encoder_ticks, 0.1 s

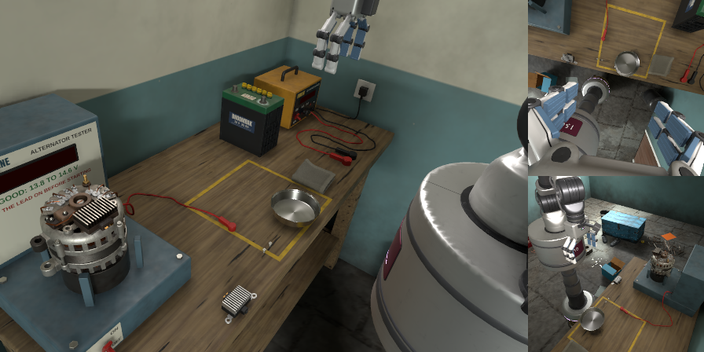R joints 24 17 108 0 56 -24, 421 -175 491, 0 0 -100, 0 -100 0, 120. Torso joints 371. Camera 160 561 723, 38 -72 -58, -83 -54 12
2323,2240,3271,2048,2681,1773,120,371

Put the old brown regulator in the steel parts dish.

2323,2240,3271,2048,2681,1773,84,371
